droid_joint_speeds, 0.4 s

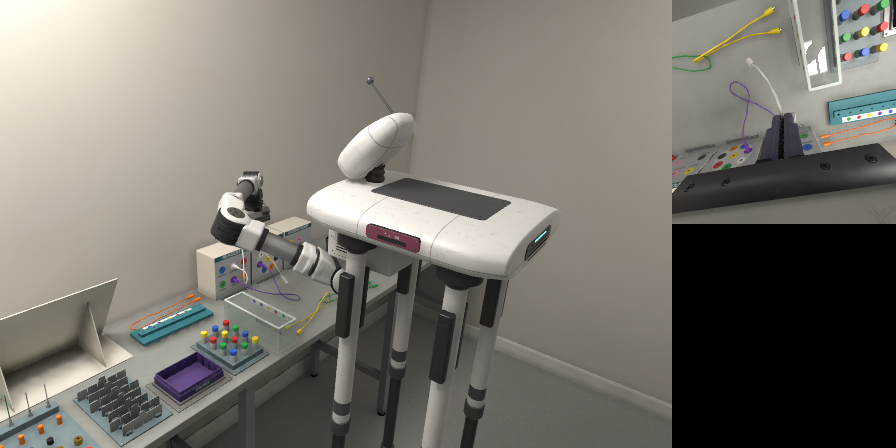R joints -46 112 82 102 62 96 -57, 689 -70 282, -10 1 -100, 3 100 1, 3. Torso joints 673. Base. Camera -475 1049 966, 55 -76 -35, -80 -60 6

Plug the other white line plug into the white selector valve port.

[-0.06, -0.12, -0.04, 0.44, 0.06, -0.17, -0.87, 0.96, -0.003, 0.000, 0.000, 0.000]
